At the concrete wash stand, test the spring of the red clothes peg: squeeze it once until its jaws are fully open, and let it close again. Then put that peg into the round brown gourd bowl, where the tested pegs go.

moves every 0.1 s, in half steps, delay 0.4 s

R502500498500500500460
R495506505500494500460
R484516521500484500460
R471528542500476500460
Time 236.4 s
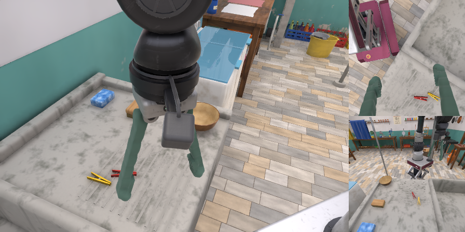C539 R498572306500600501408500462096e579472296

R462540558500468500473
R456548569500464500500
R455550572500462502500
R456552569500462502500
R457550565502464502500
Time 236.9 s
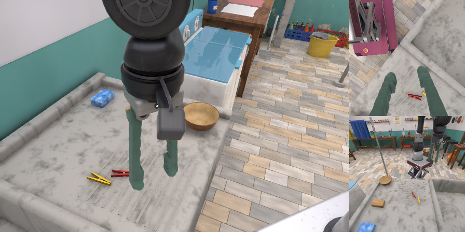C539 R493576313500600500414500449032e575473298

R456552567502462502500
R457554565500462502500
R459556565500462502500
R461558562502464502500
R461562560502464502500
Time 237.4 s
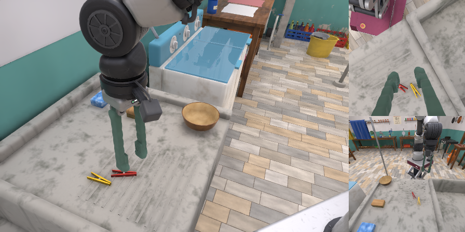C539 R481591334501600500437500422029e557480309

R462562558501462504500
R466566555501462504500
R471568550500464502500
R476558535500468502500
R485538519502474502500
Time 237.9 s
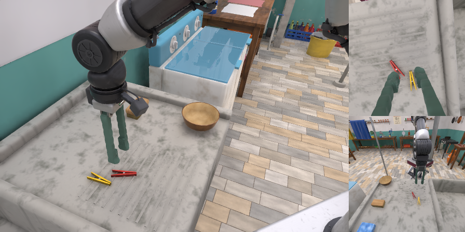C539 R470608352501600500469500405029e542492323

R495518505502482502500
R500506498
hold
hold
hold
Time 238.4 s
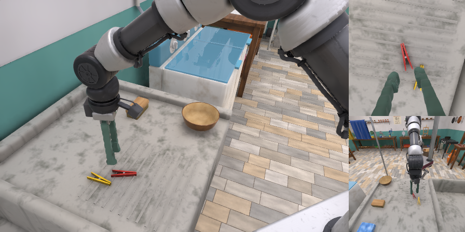C539 R463623363500600500499500400029e533506335

hold
hold
R503496495
hold
hold
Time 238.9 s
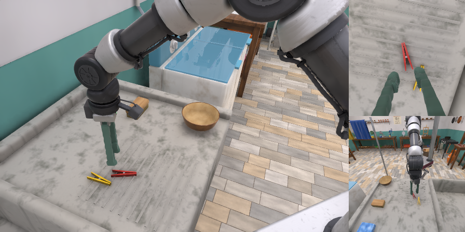C539 R463623363500600500500500400029e533507336

hold
R501516496
R501536496
R499552496
R497558496
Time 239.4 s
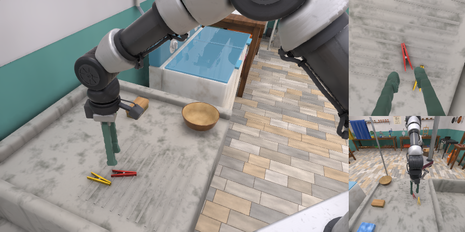C539 R463623363500600500500500400029e533506336

R493552497
R493540497
R493526497
R495514497
hold
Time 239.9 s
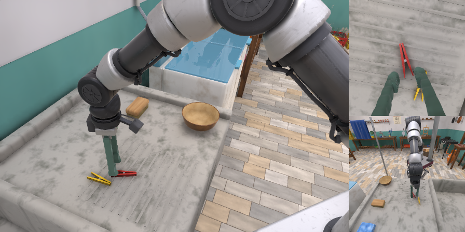C539 R463635362500600500500500400029e530512337

R500504498
hold
hold
R499504496502500500471
hold
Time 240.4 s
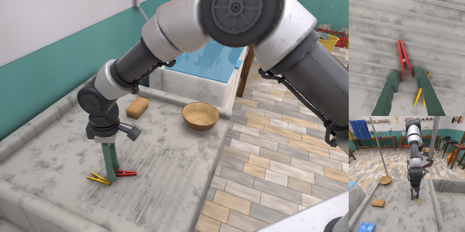C539 R461640362500600500500500400029e527516338

R502504498
hold
hold
R502502500500500500500
hold
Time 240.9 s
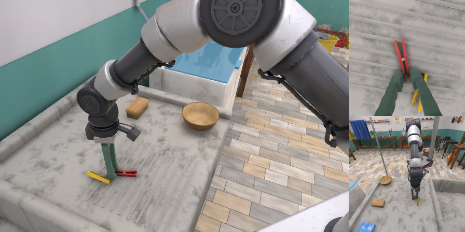C539 R461640362500600500501500400008e526516338

hold
R502502498500500500512
hold
hold
hold
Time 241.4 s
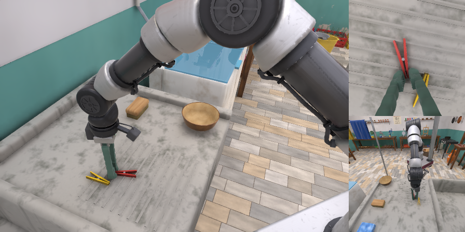C539 R461640362500600500501500400007e526516338

hold
hold
R504476501
R507450503
R518424509
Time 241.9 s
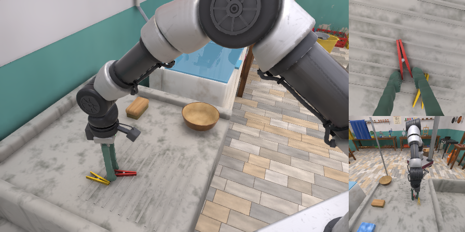C539 R461640362500600500501500400020e526516338

R527414515
R526432518
R521462514
R512486508
R504496501
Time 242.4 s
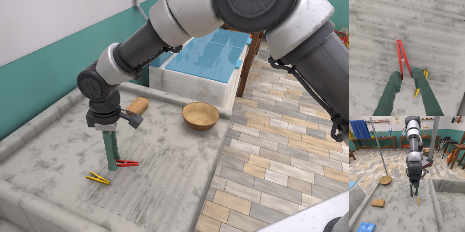C539 R463629364500600500501500400020e531511337

hold
hold
R516494511
R536488530
R558482548
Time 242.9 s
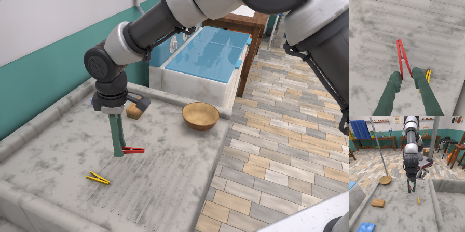C539 R467621367500600500501500400020e536505338

R568480560
R575484565
R578486569502500500500
R576488569
R576490569
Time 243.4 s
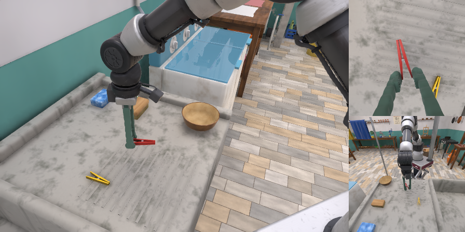C539 R476619375500600500501500400020e542502340

R576492567
R576494567
R576498567
R576500569
R574504567
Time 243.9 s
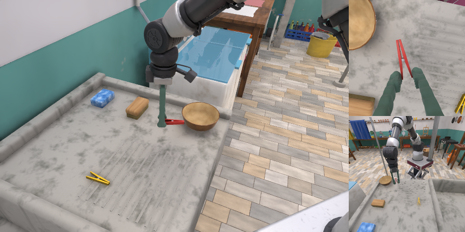C539 R497616395500600500501500400020e555497348

R569508562502500500500
R551508543
R531506525
R514502510
hold
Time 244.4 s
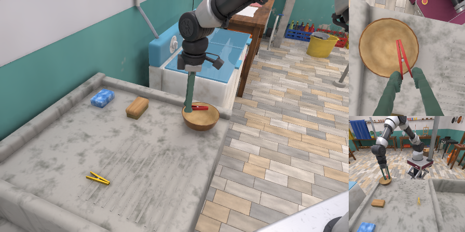C539 R518616414500600500501500400020e567498356

hold
hold
hold
R498528498
R498560498
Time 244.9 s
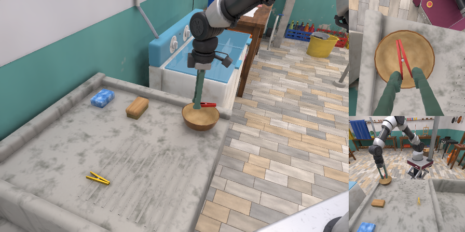C539 R524618419500600500501500400020e571499359

R498572498
R500566498500500500500
R502548498
R502530498
R502512498
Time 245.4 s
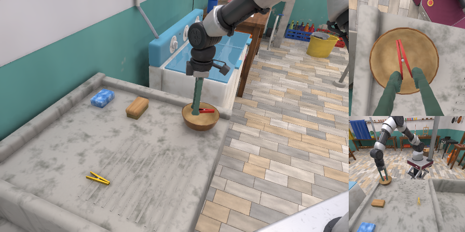C539 R523626420500600500501500400020e569502362

hold
hold
R500496498500500500509
hold
R501498496
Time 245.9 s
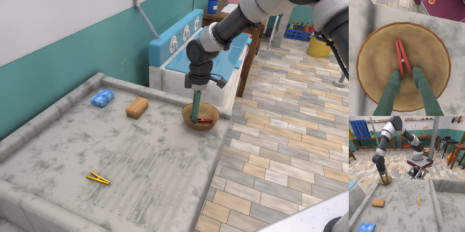C539 R523636420500600500501500400020e566508366

hold
R502494498
R502476498
R502454498
R504430497
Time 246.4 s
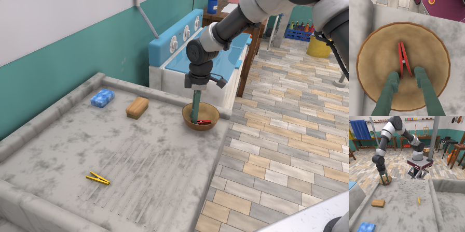C539 R523636419500600500501500400029e566508366

R507410497
R511402496
R516404497
R516428497
R512452498
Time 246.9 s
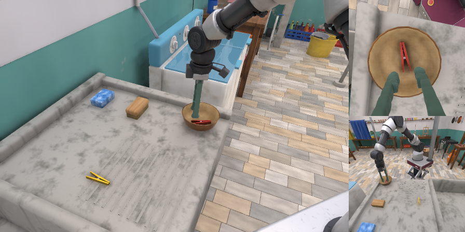C539 R524625420500600500501500400029e568504363

R506478497
R504492497
hold
hold
hold
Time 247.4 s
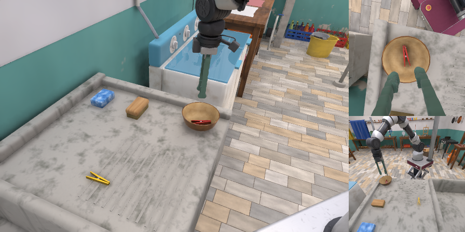C539 R527605420500600500501500400029e574494355

hold
hold
hold
hold
hold
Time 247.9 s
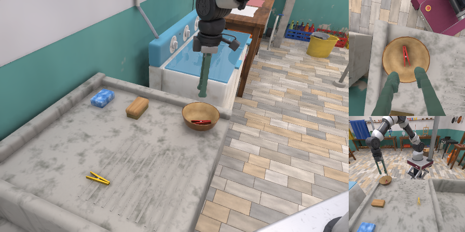C539 R527605420500600500501500400029e575494355

hold
hold
hold
hold
hold
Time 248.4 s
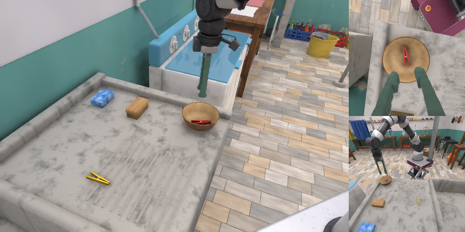C539 R527605420500600500501500400029e575494355

hold
hold
hold
hold
hold
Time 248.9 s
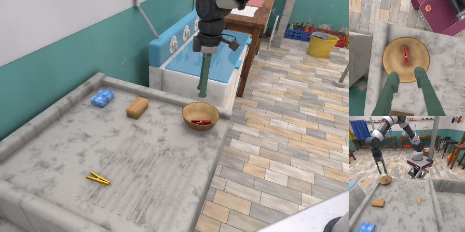C539 R527605420500600500501500400029e575494355

done
